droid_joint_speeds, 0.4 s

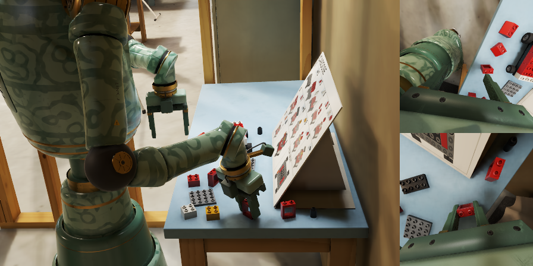R joints -14 32 -11 110 48 -82 28, 312 -304 759, 25 7 -97, 27 -96 0, 31. L joints 36 24 -81 117 77 -121 17, 249 56 835, 0 0 -100, 94 -34 0, 83. Torso joints 399. Base. Camera -141 -1209 1440, 32 85 -42, 92 -39 -8

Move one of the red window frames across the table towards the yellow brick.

[-0.01, 0.00, 0.00, 0.02, 0.00, -0.02, 0.02, 0.57, 0.00, 0.00, 0.00, 0.00, 0.00, 0.00, 0.00, 0.25, 0.000, 0.000, 0.000, 0.000]
